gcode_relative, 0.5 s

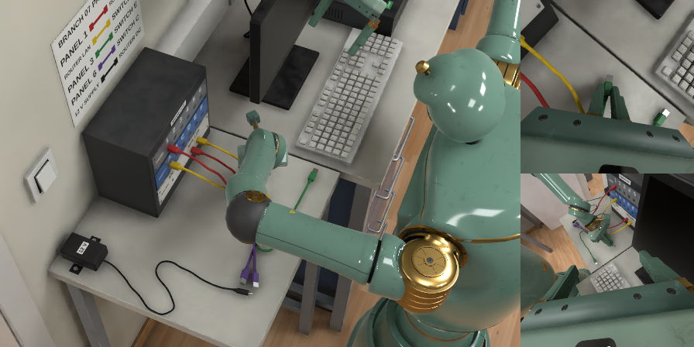R 419 -277 307, 30 67 -67, 91 -41 0, 110. L 506 -85 35, 23 -44 -87, -89 -45 -1, 13. Base. Camera 72 947 1526, 23 -54 -81, -92 -40 1

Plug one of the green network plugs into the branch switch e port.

T2 G91 G1 X2.7 Y48.8 Z54.4 A-1.5 B-1.1 C25.8 S0.0
